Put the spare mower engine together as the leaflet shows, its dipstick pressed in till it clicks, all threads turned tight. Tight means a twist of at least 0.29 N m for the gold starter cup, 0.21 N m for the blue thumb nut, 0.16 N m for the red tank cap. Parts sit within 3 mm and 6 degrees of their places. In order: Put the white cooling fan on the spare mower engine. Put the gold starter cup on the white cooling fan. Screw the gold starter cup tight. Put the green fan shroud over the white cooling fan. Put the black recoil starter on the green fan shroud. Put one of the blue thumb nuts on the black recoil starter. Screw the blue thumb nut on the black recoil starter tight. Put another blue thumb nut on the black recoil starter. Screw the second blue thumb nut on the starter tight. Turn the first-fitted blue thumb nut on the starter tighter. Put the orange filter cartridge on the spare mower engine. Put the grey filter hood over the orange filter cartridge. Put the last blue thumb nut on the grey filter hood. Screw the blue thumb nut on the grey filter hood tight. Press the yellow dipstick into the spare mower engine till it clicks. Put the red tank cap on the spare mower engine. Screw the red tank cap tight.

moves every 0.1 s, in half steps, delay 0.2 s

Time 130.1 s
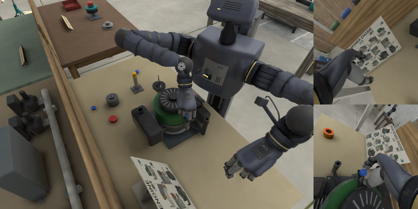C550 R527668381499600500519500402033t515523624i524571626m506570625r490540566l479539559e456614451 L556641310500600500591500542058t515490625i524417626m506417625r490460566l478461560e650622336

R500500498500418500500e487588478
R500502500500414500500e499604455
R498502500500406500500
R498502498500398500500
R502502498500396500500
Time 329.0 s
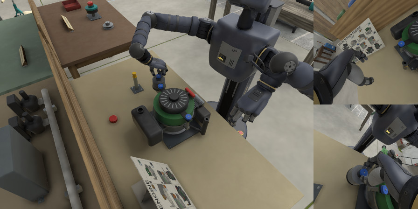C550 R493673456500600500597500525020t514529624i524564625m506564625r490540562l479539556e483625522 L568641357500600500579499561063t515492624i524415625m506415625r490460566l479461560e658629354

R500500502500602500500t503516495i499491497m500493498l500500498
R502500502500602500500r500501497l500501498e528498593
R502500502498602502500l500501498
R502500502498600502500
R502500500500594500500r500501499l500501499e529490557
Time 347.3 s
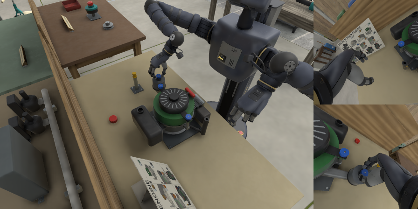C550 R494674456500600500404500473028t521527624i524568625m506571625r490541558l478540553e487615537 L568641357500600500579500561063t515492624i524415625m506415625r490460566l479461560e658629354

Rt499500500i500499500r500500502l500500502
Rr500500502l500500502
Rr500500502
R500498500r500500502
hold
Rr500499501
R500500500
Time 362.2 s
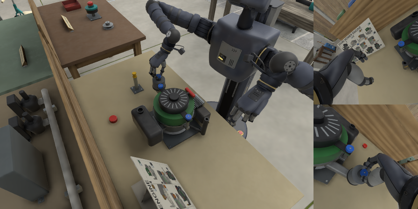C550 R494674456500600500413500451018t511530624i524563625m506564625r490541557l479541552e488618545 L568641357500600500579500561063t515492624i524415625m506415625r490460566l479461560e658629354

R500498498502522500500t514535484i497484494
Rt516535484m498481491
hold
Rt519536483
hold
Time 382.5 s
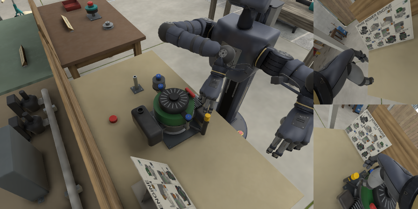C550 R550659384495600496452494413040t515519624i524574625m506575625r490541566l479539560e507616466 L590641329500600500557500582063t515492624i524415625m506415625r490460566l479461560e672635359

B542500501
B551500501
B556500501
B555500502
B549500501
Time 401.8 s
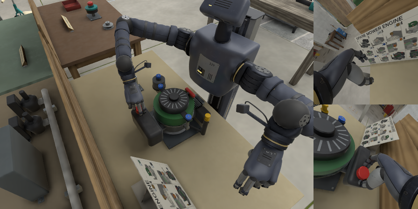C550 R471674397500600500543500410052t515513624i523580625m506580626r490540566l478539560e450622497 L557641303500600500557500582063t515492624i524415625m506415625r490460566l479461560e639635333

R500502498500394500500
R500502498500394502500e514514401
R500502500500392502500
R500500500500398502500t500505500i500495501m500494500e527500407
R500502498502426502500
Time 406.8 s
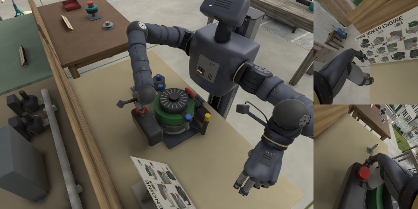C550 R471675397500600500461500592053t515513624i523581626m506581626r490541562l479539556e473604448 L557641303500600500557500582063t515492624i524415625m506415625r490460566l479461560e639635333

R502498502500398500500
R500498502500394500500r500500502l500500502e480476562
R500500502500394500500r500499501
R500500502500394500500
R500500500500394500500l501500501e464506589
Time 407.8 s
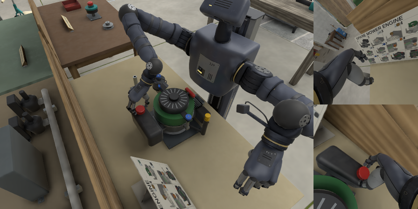C550 R471675397500600501423500436052t515513624i523581626m506581626r490540566l479539560e459601484 L557641303500600500557500582063t515492624i524415625m506415625r490460566l479461560e639635333

R498500500498424498500
R498500500500428498500
R496500499500430500500e475566516
R496502499500428500500
R498502502500424500500
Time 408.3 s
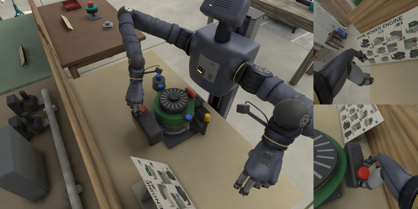C550 R471674397500600500492500400052t515513624i523581626m506581626r490540566l479539560e454610498 L558641303500600500557500582063t515492624i524415625m506415625r490460566l479461560e639635333

R500500500500422500500
R500500500500416500500
R500502500500404500500e493536438
R500502498500394500500
R500500498500392500500
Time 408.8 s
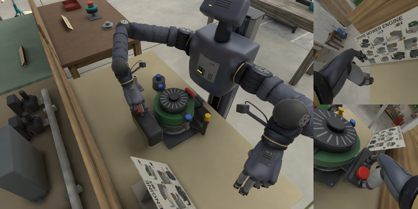C550 R471674398500600500561500421052t515513624i523581626m506581626r490540566l479539560e449627493 L557641303500600500557500582063t515492624i524415625m506415625r490460566l479461560e639635333

R500502498500392500500e516514397
R500502498500392502500
R500502500500406502500t500505500i500495500m500495500e527496417
R500504500502434502500
R500502500502462502500i500495500m500495500
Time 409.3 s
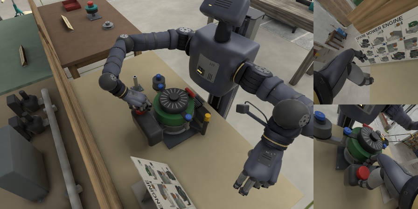C550 R471675397501600499599499511052t515513624i523581626m506581626r490540566l479539560e452632468 L557641303500600500557500582063t515492624i524415625m506415625r490460566l479461560e639635333

Rt500504500i500495500m500495500
Rt500504500i500495500m500495500
Rt500505499i500497499m500497499l500500499
R498500500500512500500t500513498i500494499m500494498r500500497l500500497
R498500500500532500500t501520496i499491498m500491497
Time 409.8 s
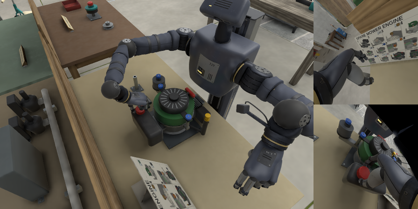C550 R471675397500600500590500543042t515518625i524575626m506574626r490540566l479539560e456632460 L557641303500600500557500582063t515492624i524415625m506415625r490460566l479461560e639635333

R498500502500558500500r500500497e482496552
R500500502500582500500t502520496i498488498m500489497r500500497l501501498
R500500502500598500500r500500497l501501498
R500502502498604500500r500500497l501501498e481490598
R500502502498604500500t503520495i499489498r500500497l500500498
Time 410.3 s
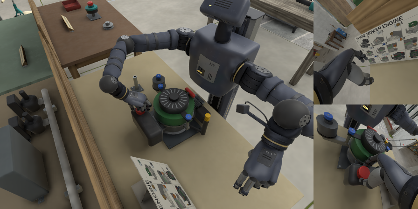C550 R471675397500600500600500502039t514520624i524574625m506574625r490540562l479540557e452632470 L557641303500600500557500582063t515492624i524415625m506415625r490460566l479461560e639635333

R500500502500604500500
R500500502500600500500r500501497l500500498e505462574
R500500500498590500500e514440555
R500500502498582500500m499489497l500501498
R502500502500576502500
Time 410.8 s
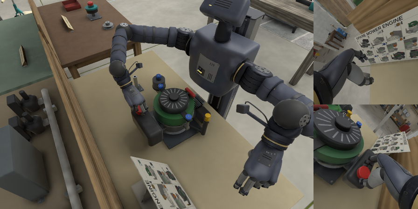C550 R471676397500600501558501418039t515520624i524574626m507574625r491540558l479540553e449626494 L557641303500600500557500582063t515492624i524415625m506415625r490460566l479461560e639635333

R502500500500572500500t503520496r499501499e522434501
R502500500500570500500
R502500500500572500500e511470481
R502502500500576500500t504520496r500502499e496508471
R500502500500580500500e495512457
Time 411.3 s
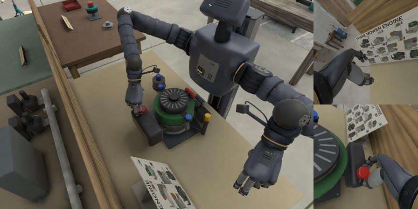C550 R471676397500600500489500401039t515520624i524574626m506573625r490541556l478541552e455609498 L557641303500600500557500582063t515492624i524415625m506415625r490460566l479461560e639635333

R502502500502590500500
R502500498502600500500
R502500498502604502500
R502502498502606502500e532476398
R502502498502604500500e544472400
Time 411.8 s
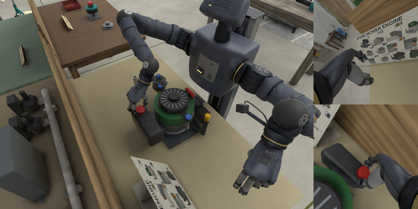C550 R471676397501600500420501440039t516520624i524574626m506573625r490543556l478541551e456607483 L557641303500600500557500582063t515492624i524415625m506415625r490460566l479461560e639635333

R500500498502604500500
R500502498502606500500e535504418
R500502498502606500500
R500502498502604500500e528514440
R500502498502598498500e530504450
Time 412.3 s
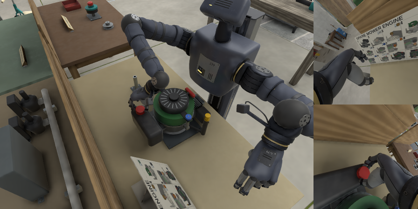C550 R471676397500600499406500535039t515519624i524573626m506573625r490543556l478541551e466603459 L558641303500600500557500582063t515492624i524415625m506415625r490460566l479461560e639635333

R500500498500580498500
R500500498500558500500t503515497i499492498m500493498e516502478
R500502498500532498500t501504500i500498500m500498500
Rt501499500i500501500m500501500
R500500500500502498500t502497500i500502500m500502500
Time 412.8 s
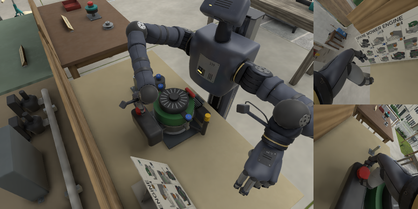C550 R471676397499600500460500592039t514519624i524573625m506573625r490543556l478541551e472604448 L557641303500600500557500582063t515492624i524415625m506415625r490460566l479461560e639635333

Rt502496500i500503500m500503500
Rt501496500i500505500m500504500
Rt500496500i500505500m500505500r500499502l500499504
Rr500498506l500499503
Rt500499500i499501500m500501500r500498505l501497504
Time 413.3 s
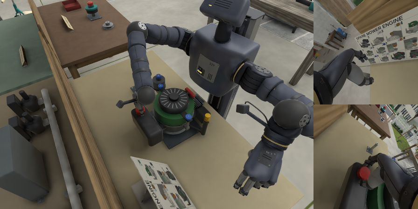C550 R471676397500600500465500594047t515515624i524577626m506577626r490543556l478541551e473604448 L557641303500600500557500582063t515492624i524415625m506415625r490460566l479461560e639635333

R500500500500490500500r500497504l501498503
R502498498500474500500r500498503l501499503
R502496500500452500500r500499503
R502496502500430500500l500500502e498474524
R500498502500416500500r500500502
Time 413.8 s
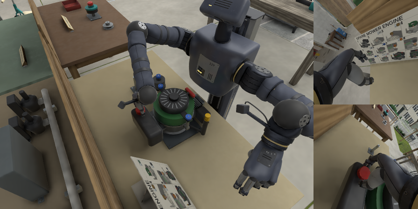C550 R471676397500600500456500590052t515513624i523580626m506580626r490539562l479538557e473604448 L557641303500600500557500582063t515492624i524415625m506415625r490460566l479461560e639635333

R500498502500412500500r500501502
R500498500500414500500l500501501
R500498500500414500500e481484556
R500500502500414500500
R502500502500414500500
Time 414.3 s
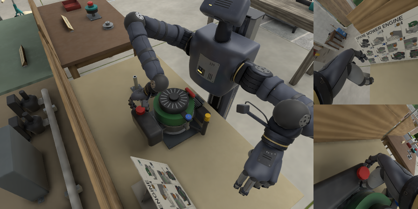C550 R471676397500600500406500534052t515513624i523580626m506580626r490540565l479539559e469598458 L557641303500600500557500582063t515492624i524415625m506415625r490460566l479461560e639635333

R500500502500412500500e470508578
R498500502500412500500t500501500i500499500m501498500
R500502502498426500500t500509500i500491500m501494500
R500504502498448500500t500511500i500489500e482518550
R500504500500470500500t500506500i500495500m500494500
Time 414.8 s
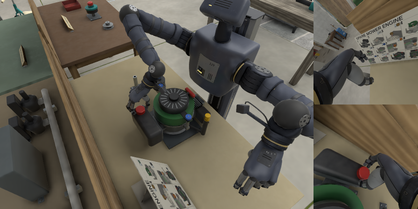C550 R471676397500600501412500452052t515513624i523580626m506580626r490540566l478539559e461599478 L557641303500600500557500582063t515492624i524415625m506415625r490460566l479461560e639635333

Rt500500499m500499500
Rt500510498i500494499m500495498r500500499l501500499
Rt501520496i499489498m500491497r500500497l501500497
R500500502500502500500t501527494i499486497m499487496
Rt501526493r500500497
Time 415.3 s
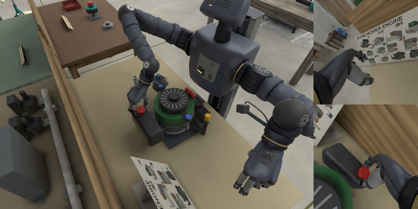C550 R471676397499600500428500431041t516518624i524574626m506575626r490540566l479539559e458602485 L557641303500600500557500582063t515492624i524415625m506415625r490460566l479461560e639635333

R500500500500502500500t500522495m500489497r500500497l500500498
Rt500518496i499489498m500491498l500500498
R500500500500522500500r500500497l500500498
R500500500500554500500t501520495m500490497r500500497l500501498
R500502500500572500500l500501498e527478431
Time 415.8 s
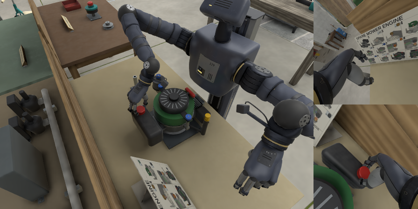C550 R471676397500600500427500432039t515520624i524573626m506574625r490540561l479540555e459602485 L557641303500600500557500582063t515492624i524415625m506415625r490460566l479461560e639635333

R500502500500576500500t505522495i497488497m500488496r500501498l500501498
R500500502500558500500t508525494i497487497m499486496l500501498
R499500504502526500500t510526493i497486496m499485495r499501499
R499500504t511526493r499501499
R499500504500502500500l500501499
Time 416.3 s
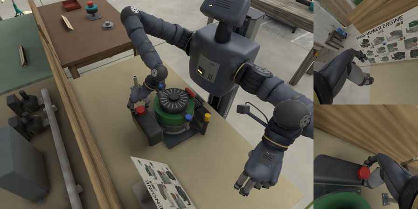C550 R471676397500600500402500482038t509521624i525572626m507575626r491541558l478541552e464598470 L558641303500600500557500582063t515492624i524415625m506415625r490460566l479461560e639635333

hold
Rt512526493i496486497r500501499
R499500504500514500500
R499500504500534500500t514526493r500502499
R500502502500534500500
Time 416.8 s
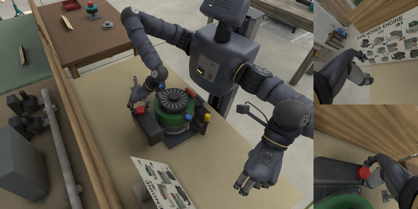C550 R471676397500600500401500486038t510521624i525572625m507575625r490542556l478542551e465598469 L557641303500600500557500582063t515492624i524415625m506415625r490460566l479461560e639635333

R502500500500518500500
Rt515527492m499487496
hold
Rt517527492i497484496
R500500498500510500500
R500500498500522500500e511496481
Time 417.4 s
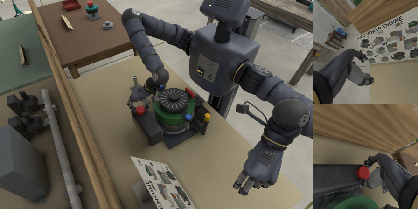C550 R471676397500600500400500503038t510521624i525573626m507574625r490543556l478542551e466598465 L557641303500600500557500582063t515492624i524415625m506415625r490460566l479461560e639635333

R500500500500520500500
R502500502500510500500
R501500504t504525493m499486496
hold
Rt502524493i497486496m499487496
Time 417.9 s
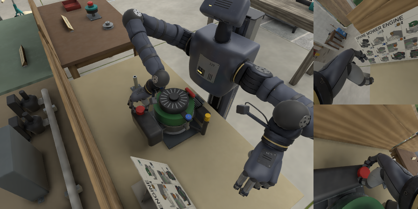C550 R471676397499600500401499513037t521521624i525572625m507574625r490543556l478542551e468598463 L557641303500600500557500582063t515492624i524415625m506415625r490460566l479461560e639635333

Rt501512498i498493499m500493499
Rt501500500i500501500m501500500
R501500504t501498500i500502500m500501500
Rt501498500i500503500m500503500
Rt501497500i500503500m500503500
Rt498493500i500506500m500506500r500498502l500499502
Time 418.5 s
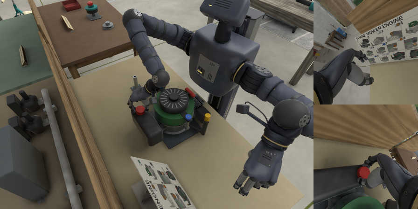C550 R471676397500600500401500513041t521519624i525575626m507576626r490543556l478542551e468598462 L557641303500600500557500582063t515492624i524415625m506415625r490460566l479461560e639635333

Rt496495500i499505500m500504500r500499504l500499503
Rt495497500m500501500r500498507l501498506
Ri499501500l500499503
Rt498500500r500500504l501498504
Rr500500502l501499503
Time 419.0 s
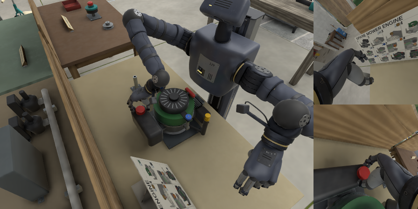C550 R471676397500600500401500514053t517513624i524581626m507581626r490541561l478540555e468598462 L557641303500600500557500582063t515492624i524415625m506415625r490460566l479461560e639635333

Rt499500500r500500502l501499503
hold
R500498500r500500501l500500501
Rr500499501
hold
hold
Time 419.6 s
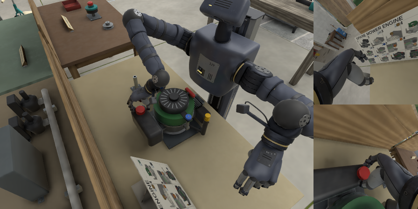C550 R471676397500600500401500514052t515513624i524581626m507580626r490541565l479539559e468598462 L557641303500600500557500582063t515492624i524415625m506415625r490460566l479461560e639635333

R500484500
R500464502
R497450504
R490442511500498500500
R471448532500490500500
R449456553500484500500e482486586
